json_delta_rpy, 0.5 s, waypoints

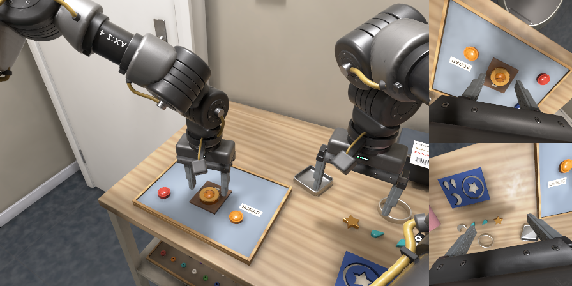R 576 -294 116, 0 0 -100, 0 100 0, 110. L 513 -20 54, 0 0 -100, -25 97 0, 64. Camera 126 -305 546, 65 44 -61, 53 -85 -4

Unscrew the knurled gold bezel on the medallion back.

{"right": {"position": {"x": -0.1, "y": 0.0, "z": 0.1}}, "left": {"position": {"x": -0.5, "y": -0.6, "z": -23.2}, "rotation": {"roll": 0.1, "pitch": 0.1, "yaw": -4.3}, "grip": 0.54}}
